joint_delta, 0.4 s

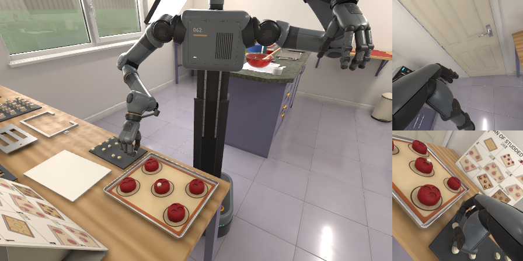R joints -15 54 -30 122 2 -55 63, 436 -286 26, 1 1 -100, 99 -16 0, 1, tips 17 32 108, 25 56 109, 6 44 67, -13 41 60. L joints 1 80 33 137 77 -99 53, 440 358 445, 0 -2 -100, -97 -24 0, 96, tips 17 13 122, 29 -106 123, 6 -107 125, -18 -107 121. Torso joints 802. Base. Camera 1081 56 572, -84 -11 -53, -14 99 2

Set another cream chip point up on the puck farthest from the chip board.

R646485457491592431438499t501507497i499493496m500500497r500501497 L501501499499500501499500 B500500500
